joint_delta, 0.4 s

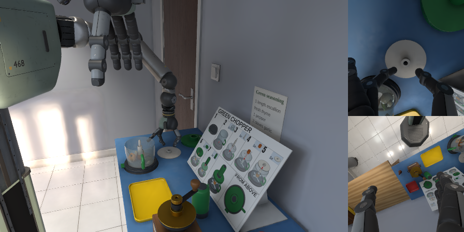R joints 154 34 -128 116 -72 46 72, 442 -200 1379, 0 0 -100, 0 100 0, 126, tips 0 -75 145, 23 74 147, 0 74 147, -23 74 147. L joints 84 59 -123 94 -51 -6 -69, 458 402 917, 0 -1 -100, 97 -23 0, 40, tips 0 30 145, 23 -102 129, 0 -28 147, -23 -103 129. Torso joints 928. Base. Camera 584 -583 1436, -9 93 -35, 100 10 -1

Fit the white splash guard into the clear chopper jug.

R501499500499499502499500 L449484518457528499478497t500497500i500500500m500502500r500500499 T499 B500500500
